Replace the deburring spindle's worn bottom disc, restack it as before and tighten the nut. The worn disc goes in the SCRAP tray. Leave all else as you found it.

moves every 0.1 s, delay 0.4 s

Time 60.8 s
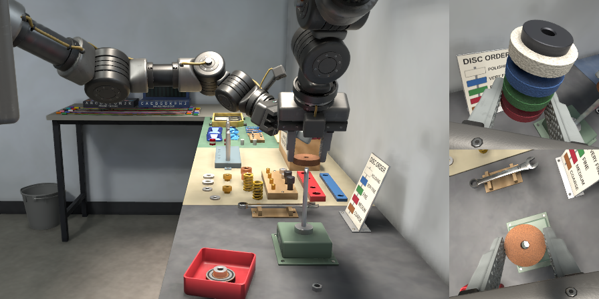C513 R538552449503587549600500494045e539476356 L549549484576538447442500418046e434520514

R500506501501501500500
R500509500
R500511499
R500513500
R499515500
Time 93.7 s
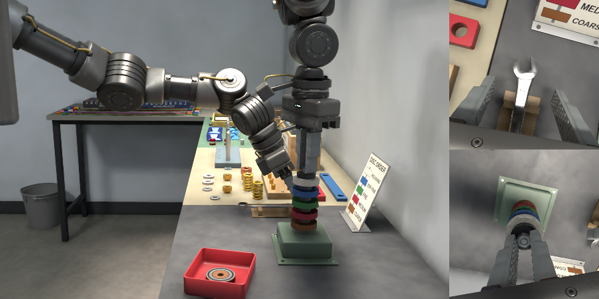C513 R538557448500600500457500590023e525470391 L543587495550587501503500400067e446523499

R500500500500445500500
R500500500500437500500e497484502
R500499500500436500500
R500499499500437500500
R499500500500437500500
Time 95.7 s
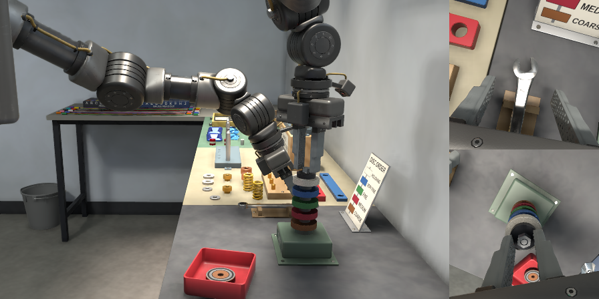C513 R538557448500600500584500445023e522460394 L543586495550587501503500400067e446522499

R500500500500436500500e501500498
R500500500500437500500e500499500
R500500499500450500476e501501499
R499500500500472500500
R500500500
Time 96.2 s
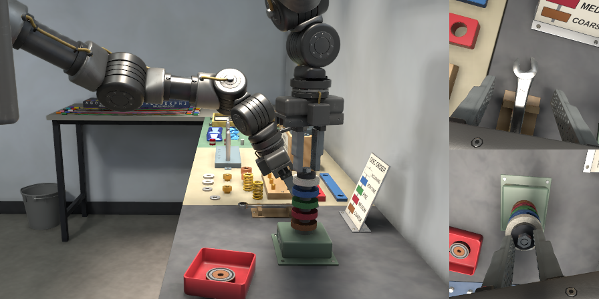C513 R538557448500600500587500549023e522460394 L543587495550587501503500400067e446523499

hold
R500500500500514500500
R500500500500537500500
R500500500500555500500
R500500500500562500500
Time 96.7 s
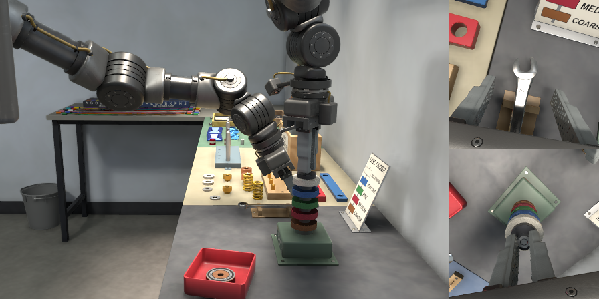C513 R538557448500600500556500583013e522460394 L543587495550587501502500400067e446522499

R500500500500564500500
R500500500500563500500
R500500500500563500500e503507497
R500500500500564500500e501501499
R500500500500564500500e500499500
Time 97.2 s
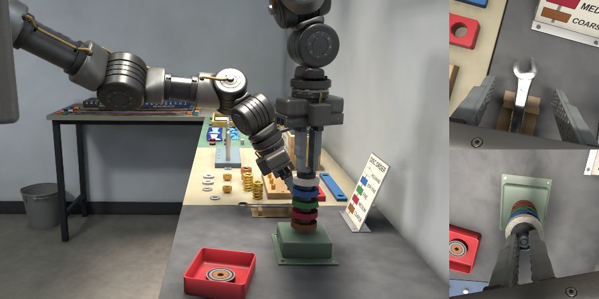C513 R538557448500600500599500512013e524466392 L543587495550587501503500400067e446522499

R500500500500564500500e500500500
R500500500500563500500e500500500
R500500500500563500500e500499500
R500500500500563500500e500500500
R500500500500563500500e500501500
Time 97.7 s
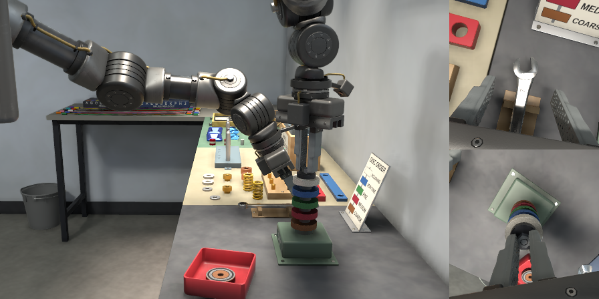C513 R538557448500600500556500417013e525468392 L543587495550587501503500400067e446522499

R500500500500563500500e500500500
R500500500500564500500e500500500
R500500500500564500500e500501500
R500500500500563500500e501499498
R500500500500563500500e500501500
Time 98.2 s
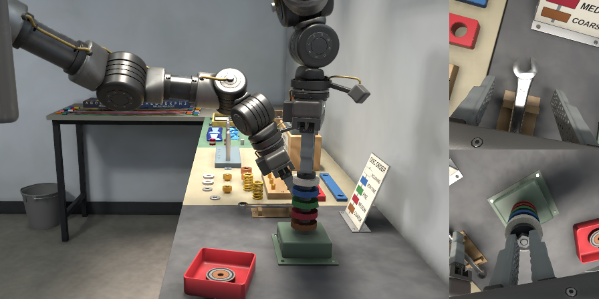C513 R538557448500600500453500412013e525468392 L543587495550587501502500400067e446522499

R500500500500564500500e501502499
R500500500500564500500e500500500
R500500500500564500500e499499501
R500500500500563500500e500502500
R500500500500564500500
